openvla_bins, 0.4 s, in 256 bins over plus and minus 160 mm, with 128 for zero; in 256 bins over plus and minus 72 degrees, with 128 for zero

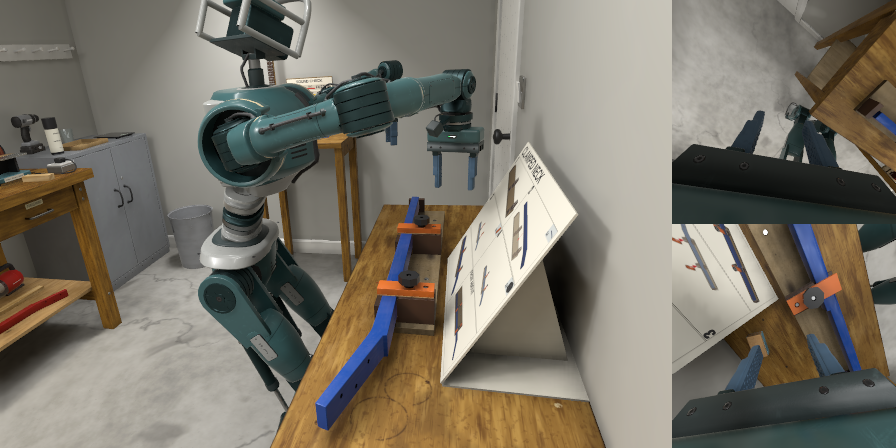R 262 -91 1019, 7 94 34, -87 -12 49, 62. L 177 -269 1471, 6 93 35, 13 34 -93, 53. Base. Camera 1338, -7 -93 -35

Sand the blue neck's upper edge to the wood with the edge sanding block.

128 128 128 128 128 128 145 128 128 128 128 128 128 124 130 147 128
